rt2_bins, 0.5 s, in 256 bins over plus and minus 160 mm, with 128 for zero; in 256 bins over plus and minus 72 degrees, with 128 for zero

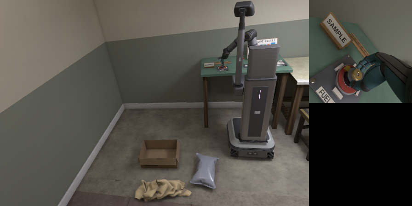R 377 268 49, 4 0 -100, 99 14 4, 35, tips 13 16 104, 20 63 105, 6 63 105. Base. Camera -1815 417 948, 81 27 -52, 22 -96 -16

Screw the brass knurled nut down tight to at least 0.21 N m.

0 127 128 127 128 129 169 146 128 128 128 128 128 128 128 128 128 128 128 128
